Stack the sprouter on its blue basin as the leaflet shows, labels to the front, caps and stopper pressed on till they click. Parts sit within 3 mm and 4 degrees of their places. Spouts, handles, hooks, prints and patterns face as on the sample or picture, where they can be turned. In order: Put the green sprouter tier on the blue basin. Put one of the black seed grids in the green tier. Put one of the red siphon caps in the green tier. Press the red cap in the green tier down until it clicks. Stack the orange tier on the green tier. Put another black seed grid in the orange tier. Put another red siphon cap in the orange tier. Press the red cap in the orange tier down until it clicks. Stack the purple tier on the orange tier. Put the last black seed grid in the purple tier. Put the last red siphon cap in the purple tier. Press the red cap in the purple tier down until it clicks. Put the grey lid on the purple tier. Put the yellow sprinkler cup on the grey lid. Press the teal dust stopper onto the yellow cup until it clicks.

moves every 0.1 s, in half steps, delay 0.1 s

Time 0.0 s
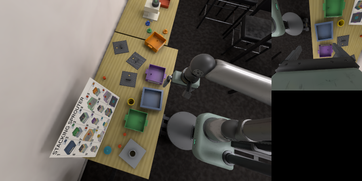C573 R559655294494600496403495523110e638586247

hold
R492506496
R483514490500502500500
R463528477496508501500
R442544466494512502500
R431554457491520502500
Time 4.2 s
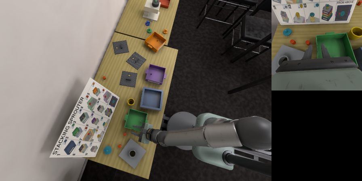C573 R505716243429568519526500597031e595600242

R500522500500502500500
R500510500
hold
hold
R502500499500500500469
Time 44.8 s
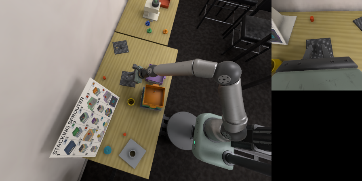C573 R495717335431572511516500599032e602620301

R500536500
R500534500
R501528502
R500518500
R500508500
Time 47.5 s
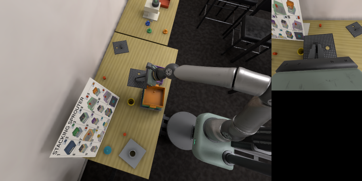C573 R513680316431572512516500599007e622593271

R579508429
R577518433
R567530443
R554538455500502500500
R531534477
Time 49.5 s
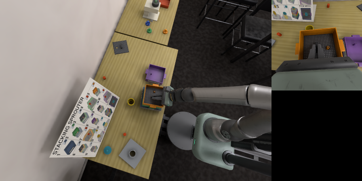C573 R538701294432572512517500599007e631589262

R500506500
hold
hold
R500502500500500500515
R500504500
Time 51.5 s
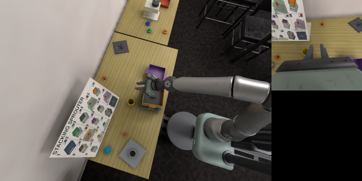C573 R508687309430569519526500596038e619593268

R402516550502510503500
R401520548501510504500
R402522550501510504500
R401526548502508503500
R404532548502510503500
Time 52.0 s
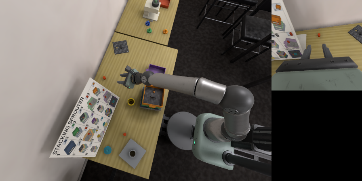C573 R480691323430567526535500594040e593606269

R407538549501510504500
R409544545501508504500
R413552547502508503500
R427562536501508502500
R445570526501506502500
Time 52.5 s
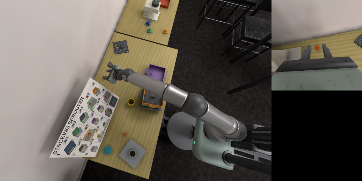C573 R455703335431565532542500591040e569632269

R466562518
R487548509
R501528504
R501514502
R500506500
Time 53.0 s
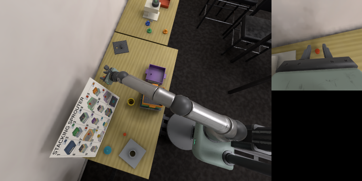C573 R449716338431564534544500590040e561649271

hold
hold
R502508499
R502518499
R500530500
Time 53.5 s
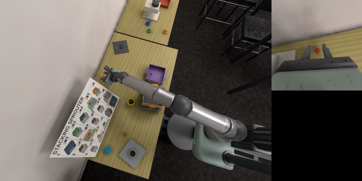C573 R449718338431564534544500590040e561649271

R498536501
R500536500
R501528502
R501518502
R500508500
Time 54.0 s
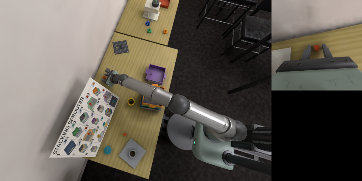C573 R449726338431565534544500590040e560654273

hold
R500500500500500500460
hold
hold
hold
hold
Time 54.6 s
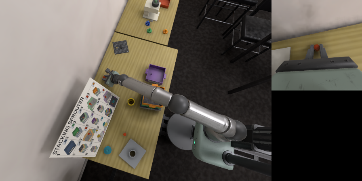C573 R449727338431564534544500590020e560654273

hold
R500492500
R500480500
R502460499
R509442498
R531430492
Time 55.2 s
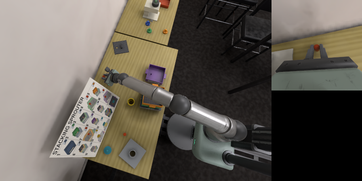C573 R450720338431564534544500590020e561651272

R555426484
R571430478500498500500e565388504
R581442475e577394513
R587450473497496500500e580404511
R586456469499496498500e582414509
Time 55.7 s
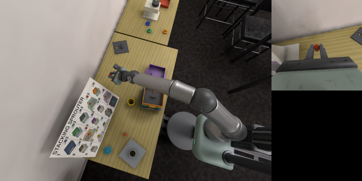C573 R467702333431564533543500590020e575625272

R589462469500496500500e587424510
R592466467e590432511
R593468468499498498500
R593470468499496498500
R594476466
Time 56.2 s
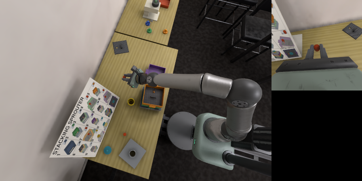C573 R492691324430564531540500592020e599604274

R595478464500496500500e593458498
R592480462e589464489
R590484464499498498500e588470487
R583488468499498498500e579476486
R573492471e569482486
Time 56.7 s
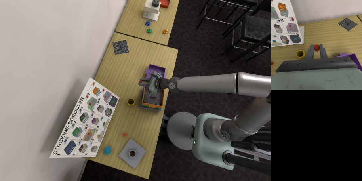C573 R518686314429564529538499593020e625594274

R566496471498496501500e565486487
R566504471e562490489
R566510471e561494495
R557520476499498498500
R535532484
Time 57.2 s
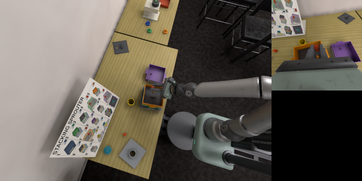C573 R537687305428564528536500593020e643590270

R516538491
R506530498
R501518502
R500510500
hold
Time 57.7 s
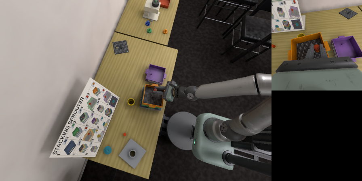C573 R540694304429565527535500594020e645592277

hold
R498506501501500502500
R498512501
R498516501
R497520500
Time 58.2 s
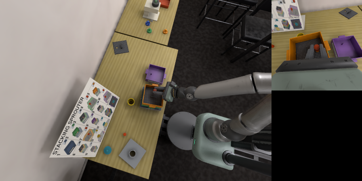C573 R540696304428564527535499594020e645593279

R498522501
R500518500
R502512499
R502508499
hold
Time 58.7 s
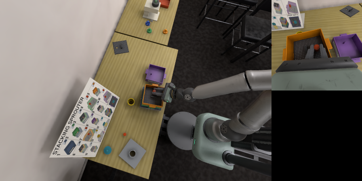C573 R539701304428564527535499594020e643596285

hold
hold
R500502500500500500510
R500502500500500500505
hold
hold
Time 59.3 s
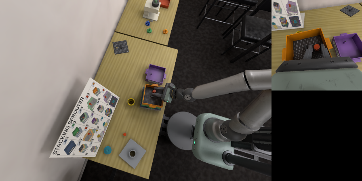C573 R540701304428564527535500594025e642596286

R498492501
R498478501
R500472500
R500478500
R498488501
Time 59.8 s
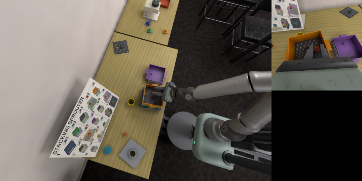C573 R539697304428564527535499594025e644594281

R498494501
hold
hold
R500500500500500500483
hold
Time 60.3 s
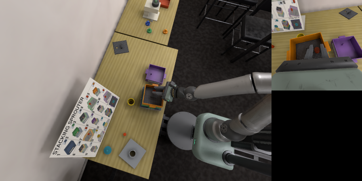C573 R539695304428564527535499594025e644593279

hold
hold
R500504500
R500508500
R502510499
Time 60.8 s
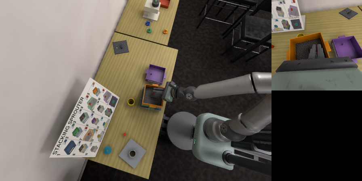C573 R539696304428564527535499594006e644593280

R502514499
R503520498
R503526498
R503530498
R503530498
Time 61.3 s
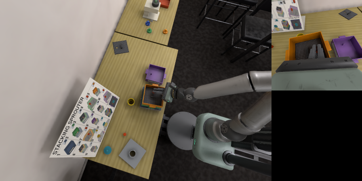C573 R539697304426562528535499594006e644595283

R503530498
hold
hold
R502516499
R501500502
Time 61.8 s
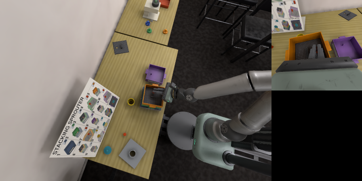C573 R539697304426561528535499594006e644595284

R498478504
R497456512
R501458542499496496500
R503472575498494497500
R506488592498494497500
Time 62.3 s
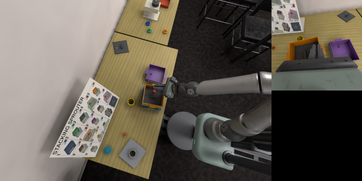C573 R539689311428565526533499594006e647592277

R510502597499494496524
R512510598499494496500
R518516596498494497500
R524520594499496498500
R526526593499498498500
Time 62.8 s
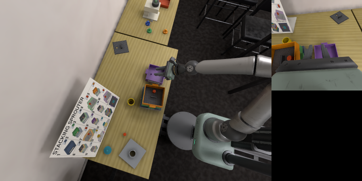C573 R543691337429567520528500596030e652599291

R527534587
R528542581502498499500e522550561
R526552565
R522556546
R510548520
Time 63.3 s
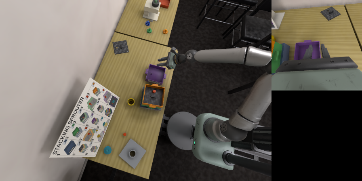C573 R550703358429568519526500597030e657612307

R503534508
R500520500
R500508500
hold
hold
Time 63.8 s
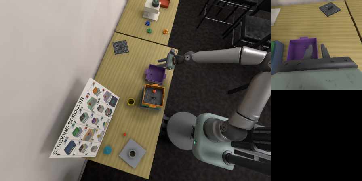C573 R551709360429568519526500597030e658618313

R499510498
R499522498
R500536500
R500542500
R500540500
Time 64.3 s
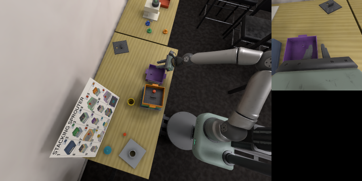C573 R551715360429568519526500597030e657621315

R500532500
R500520500
R500510500
hold
hold
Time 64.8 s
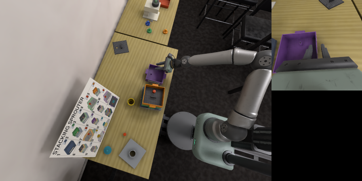C573 R551721360429568519526500597030e657625319

R500500500500500500470
hold
hold
R500500500
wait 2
R500486500
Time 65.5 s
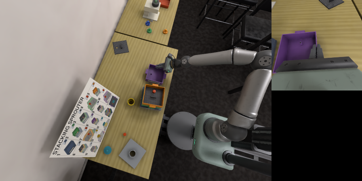C573 R551721360429568519526500597003e657625319

R500466500
R500436500
R500410500
R498398497498498501500
R494398492498494501500e507456452
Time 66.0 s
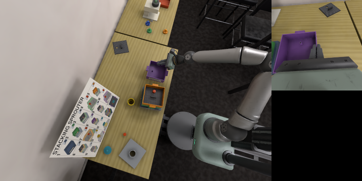C573 R551705360429568519526499597003e657617312

R485404479498484501500e509470466
R474412465500472500500e506484481
R468432459500466500500e503498498
R467452455500464500500e500510510
R467466452498464501500
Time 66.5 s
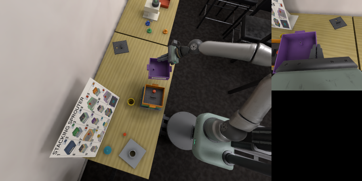C573 R545682352427569503504500600003e658609304

R470472453498464501500
R472476451498464501500
R472482451498464501500
R473484450498464501500
R476488451500464500500
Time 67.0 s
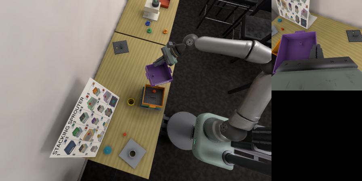C573 R537676338431568477469500595003e655614309

R477490452500464500500e477526527
R477492452498464501500
R480496453498464501500
R479496448500466500500
R482500449500466500500
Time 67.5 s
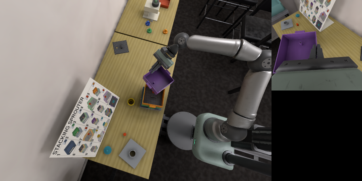C573 R531674325442568455438499579003e648620315

R485502449497464500500
R486502451497464500500
R486504451500464500500e456528515
R487506452500464500500e453530514
R487510452499464498500e450526510
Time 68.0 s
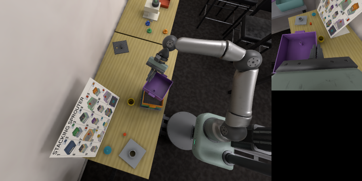C573 R526675311461568438415499553003e636626319

R490512450500464500500e450524507
R492516452500466500500
R494522458499468498500
R494528462499472498500
R496526478499484498500
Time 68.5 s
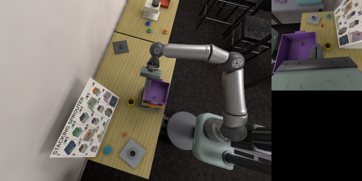C573 R524680298483568429403500522003e623633321

R500520493
R500512500500500500500
hold
hold
hold
R503506500499498498500
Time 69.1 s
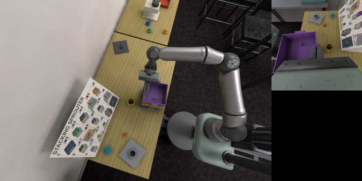C573 R523684296487568428402499518003e620636321

R503512500
R500516500500500497500
R500516500
R500512500
R500508500
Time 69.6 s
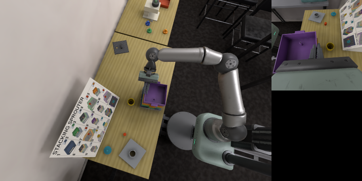C573 R524687296488568428402501517003e619637322

R500506500
hold
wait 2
R500500500
R500498500
R498498501
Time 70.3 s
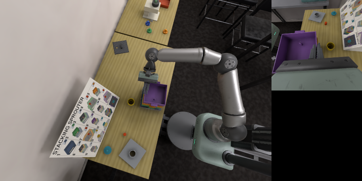C573 R524688296489568428401502517003e618637322

R497500500
R497502500
R498504501
R498504501e505508506
Re506506505
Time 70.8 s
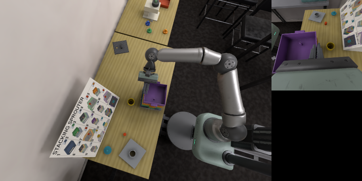C573 R523688296489568428401502517003e618637322

hold
hold
R498496501
R498490501
hold
R500496500
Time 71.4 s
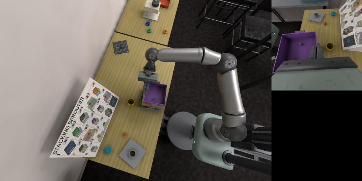C573 R523687296488568428402501517003e619638322

R498502501
R500506500
R500506500
R500506500
hold
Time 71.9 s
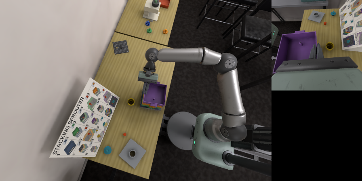C573 R523688296488568428402501517003e619638322

hold
R500500500500500500517
hold
hold
hold
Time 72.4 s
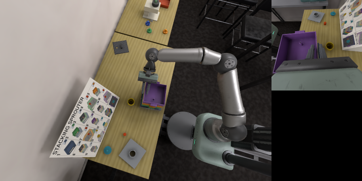C573 R523688296487568428402500517020e619638322

R500498500
R500488500
R500472500
R500450500
R500438500e501478487
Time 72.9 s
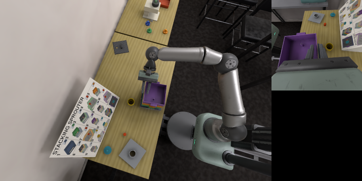C573 R523684296488568428402500517020e619637322

R502452499e500486493
R500474500
hold
hold
hold
